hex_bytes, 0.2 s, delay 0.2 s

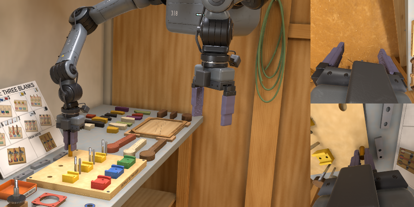R -300 536 1615, 0 100 -1, -94 0 33, 15. L 149 262 1074, 0 100 0, -59 0 81, 94. Base. Camera 1456, 1 22 98, 100 -4 0

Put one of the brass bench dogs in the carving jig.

8027FF839800800800FFF800800800800800800000800800800
